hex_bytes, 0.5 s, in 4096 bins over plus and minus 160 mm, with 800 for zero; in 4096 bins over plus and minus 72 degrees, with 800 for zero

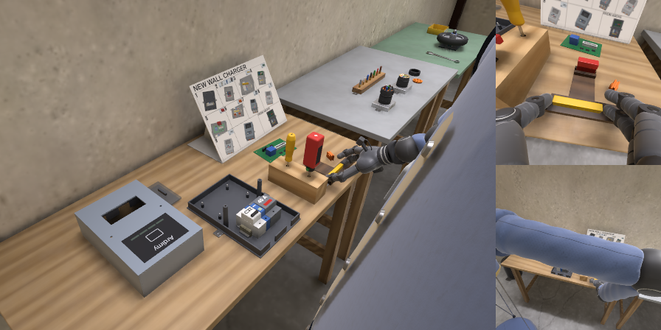R 329 750 990, -58 65 49, 57 -10 81, 91, tips 0 -57 177, 15 56 178, -15 57 178. Base. Camera 790, 1 60 80, 100 -2 0

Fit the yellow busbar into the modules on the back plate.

800800800800800800B7680095C7C28006A17CD8006A07CD800800800
